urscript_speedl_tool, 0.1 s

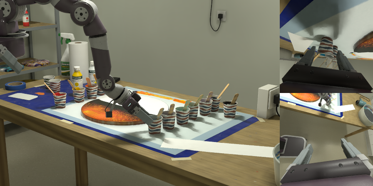R -404 306 1324, 56 77 31, 80 -40 -46, 94. L 26 578 1695, 71 69 12, -16 0 99, 70. Camera 1405, 0 27 96, 100 1 0

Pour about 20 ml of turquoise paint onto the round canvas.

speedl(in_tool([0.000, 0.000, 0.000, 0.00, 0.00, 0.00]), a=5) # right
rq_move(0) # right
speedl(in_tool([0.011, 0.004, 0.085, 0.00, 0.00, 0.00]), a=5) # left
rq_move(65) # left
